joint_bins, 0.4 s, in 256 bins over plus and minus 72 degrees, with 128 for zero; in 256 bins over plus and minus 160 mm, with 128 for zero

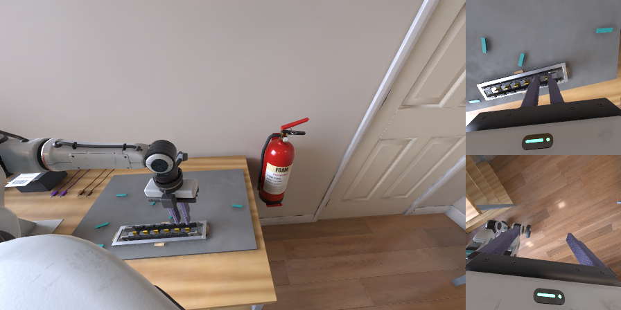R joints -10 109 28 117 -65 97 -145, 341 -378 294, 0 0 -100, 0 -100 0, 128. L joints 68 83 -83 130 78 -80 77, 316 341 70, 0 0 -100, 49 -87 0, 21. Torso joints 337. Base. Head 31 37. Camera 144 45 560, 68 42 -60, 52 -85 0

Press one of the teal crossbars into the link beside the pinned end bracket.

128 128 128 128 128 128 128 255 126 137 130 113 134 133 65 48 128 128 128 128 128 128
